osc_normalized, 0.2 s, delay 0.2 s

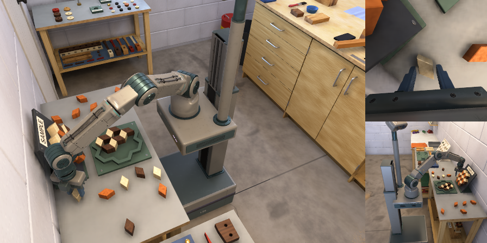R 653 288 35, 0 0 -100, -82 58 0, 42. Base. Camera 532 963 993, -31 -64 -71, -91 42 2

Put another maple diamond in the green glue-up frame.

[0.000, 0.000, 0.000, 0.000, 0.000, 0.000, 0.61, 0.000, 0.000, 0.000]
